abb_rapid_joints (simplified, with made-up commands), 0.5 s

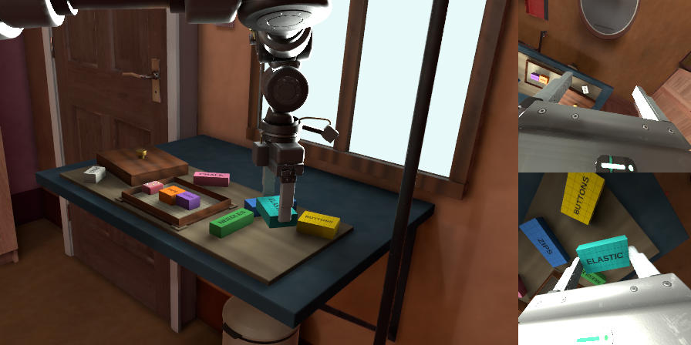R joints 103 61 -121 92 -70 5 -11, 487 -508 81, 1 0 -100, -75 -67 0, 81. L joints 129 7 -85 128 -71 36 -141, 315 33 338, 0 0 -100, 0 100 0, 110. Torso joints 684. Camera -203 -779 407, 86 38 -34, 42 -90 5
T_ROB_R: MoveAbsJ [103.1,61.1,-120.9,92.3,-70.2,5.2,-11.3], v10, fine, tool0;
T_ROB_R: g_MoveTo 80.9;
T_ROB_L: MoveAbsJ [129.0,7.2,-84.5,127.8,-71.1,35.9,-141.3], v10, fine, tool0;
T_ROB_L: g_MoveTo 110.0;
Set_torso [684.4];

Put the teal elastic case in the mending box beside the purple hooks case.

T_ROB_R: MoveAbsJ [101.7,48.6,-119.6,95.5,-68.5,5.4,-10.9], v300, fine, tool0;
T_ROB_R: g_MoveTo 78.6;
T_ROB_L: MoveAbsJ [128.9,7.2,-84.5,127.9,-71.1,35.8,-141.2], v10, fine, tool0;
